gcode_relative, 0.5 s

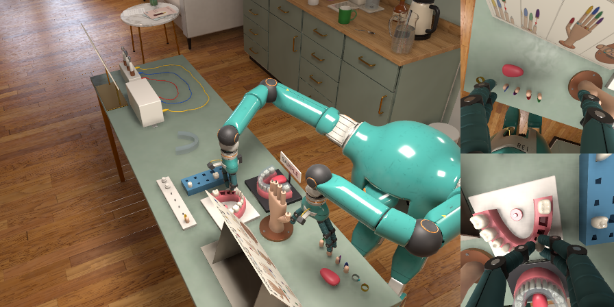R 393 -485 911, -1 0 -100, -43 -90 0, 3, tips 0 -11 146, 12 9 147, -12 10 147. L 431 -86 990, 0 0 -100, 0 -100 0, 126, tips 0 75 145, 12 -74 147, -12 -74 147. Base. Camera 1205 396 2039, -53 -57 -63, -71 70 -4

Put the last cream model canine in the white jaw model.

T1 G91 G1 X0.9 Y0.6 Z-5.0 A0.0 B0.0 C0.0 S0.0
